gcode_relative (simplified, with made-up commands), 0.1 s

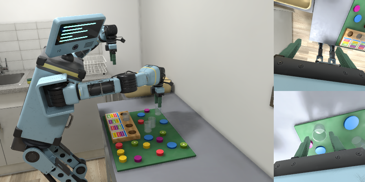R 626 -59 88, -1 0 -100, 0 -100 0, 55. L 398 216 327, 0 0 -100, 0 -100 0, 100. Base. Camera 170 -1415 717, 22 91 -35, 97 -25 -4

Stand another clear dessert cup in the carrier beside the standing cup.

T1 G91 G1 X-0.1 Y0.3 Z-5.9
